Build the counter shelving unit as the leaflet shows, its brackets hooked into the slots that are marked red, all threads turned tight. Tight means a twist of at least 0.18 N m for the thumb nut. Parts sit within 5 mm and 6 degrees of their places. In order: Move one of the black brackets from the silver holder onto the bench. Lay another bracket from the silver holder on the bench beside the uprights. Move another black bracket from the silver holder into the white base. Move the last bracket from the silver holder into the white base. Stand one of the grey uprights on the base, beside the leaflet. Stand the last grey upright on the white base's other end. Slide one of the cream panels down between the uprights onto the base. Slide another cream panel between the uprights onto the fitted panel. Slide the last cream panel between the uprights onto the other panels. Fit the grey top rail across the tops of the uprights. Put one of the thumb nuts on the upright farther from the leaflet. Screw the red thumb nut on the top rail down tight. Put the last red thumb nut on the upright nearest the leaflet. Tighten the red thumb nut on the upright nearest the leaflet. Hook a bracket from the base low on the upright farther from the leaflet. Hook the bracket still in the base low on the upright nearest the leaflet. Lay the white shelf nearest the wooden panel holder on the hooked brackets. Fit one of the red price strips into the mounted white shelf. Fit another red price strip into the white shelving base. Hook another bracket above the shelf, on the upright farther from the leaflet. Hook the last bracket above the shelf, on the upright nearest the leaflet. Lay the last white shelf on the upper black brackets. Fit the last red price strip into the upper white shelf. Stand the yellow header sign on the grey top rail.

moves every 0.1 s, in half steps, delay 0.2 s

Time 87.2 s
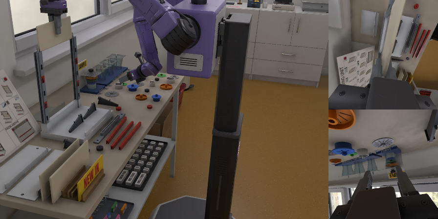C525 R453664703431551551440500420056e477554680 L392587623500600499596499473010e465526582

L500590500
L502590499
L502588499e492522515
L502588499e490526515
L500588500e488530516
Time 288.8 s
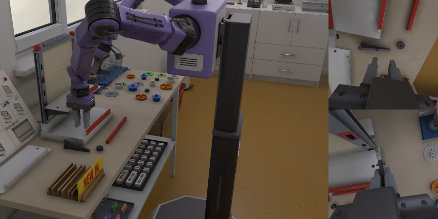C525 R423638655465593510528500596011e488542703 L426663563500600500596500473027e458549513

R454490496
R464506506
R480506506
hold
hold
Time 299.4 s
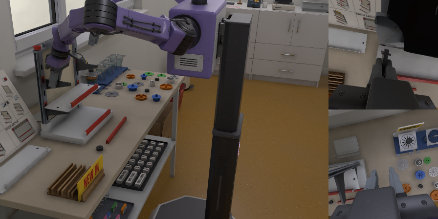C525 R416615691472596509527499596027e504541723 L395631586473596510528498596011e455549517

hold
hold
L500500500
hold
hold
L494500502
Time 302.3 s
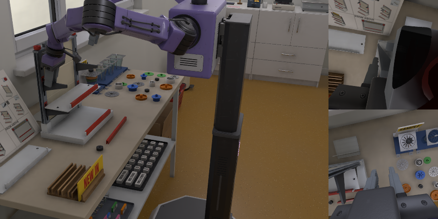C525 R416615691472596509527499596027e504541723 L392628587475596512528495596024e455548518

L535460416480570494500
L531480410478578494500
L521518412480578494500
L509558416482576494500
L500596420482574492500e510550474
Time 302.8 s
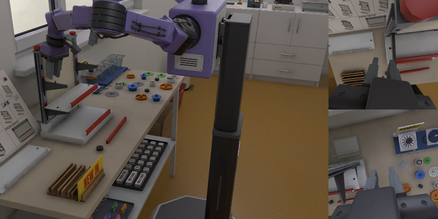C525 R416615691472596509527499596027e504541723 L399618574481598509560504580024e464549506

L492616422484574492500e498554486
L484626428486572492500
L476628434488572492500
L466628440490570494500
L458628446490570494500
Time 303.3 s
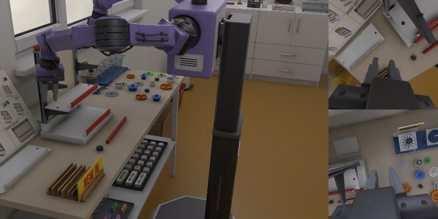C525 R416615691472596509527499596027e504541723 L399636557491599505594507534024e465559501

L452630452492568494500e450558550
Re500502500 L452624456492564492500e452564556
L466586470494546496500
L482542486
L494510498
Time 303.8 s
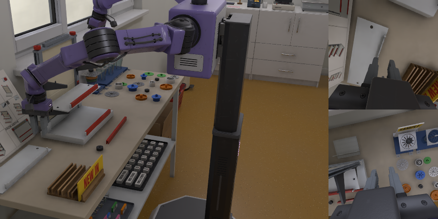C525 R416615691472596509527499596027e504541723 L390665545499600501598501483024e456570510

hold
hold
hold
hold
hold
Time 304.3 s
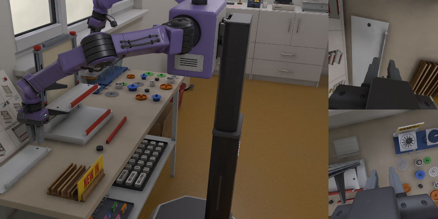C525 R416615691472596509527499596027e504541723 L388670543500600500596500472024e454573513

L498498502
hold
hold
hold
L494518476
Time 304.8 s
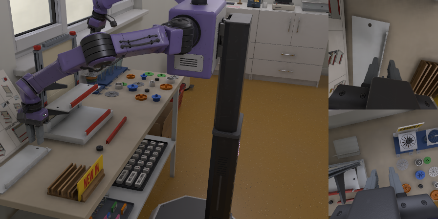C525 R416615691472596509527499596027e504541723 L388670543499600500596500473024e454573513

L488534452502500498500
L486550436
L484556438
L486560444
L486562454
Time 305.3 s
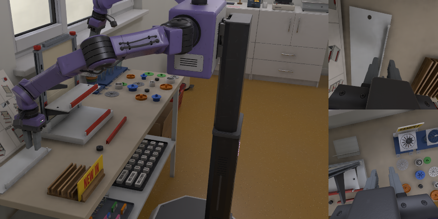C525 R416615692472596509527499596027e504541723 L386675537501600500596500473024e454576514

L492556468
L496546482
L498528492
hold
hold
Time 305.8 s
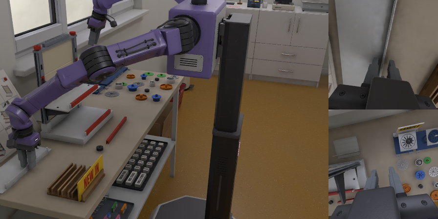C525 R416615691472596509527499596027e504541723 L384687528501600501596499472024e452585519

hold
hold
hold
L502500500
hold
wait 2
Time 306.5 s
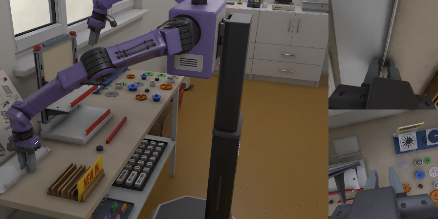C525 R416615691472596509527499596027e504541723 L384689528500600501596500473024e452586519

hold
L500500500500500500476
hold
hold
hold
L502496500
